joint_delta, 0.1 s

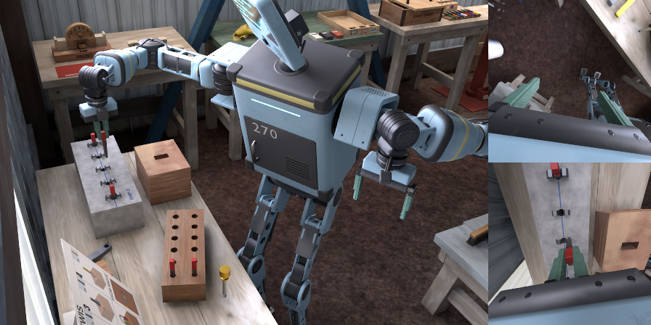R joints 100 92 -78 106 -88 94 -55, 360 -535 235, 0 1 -100, -94 35 0, 14. L joints 33 101 10 128 -65 103 -139, 290 405 361, 0 0 -100, 0 -100 0, 110. Torso joints 475. Base. Camera 1240 649 1095, -68 -47 -56, -58 81 3

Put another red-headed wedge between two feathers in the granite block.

R487526506445497496477486 L499500500500500500499500 B500500500
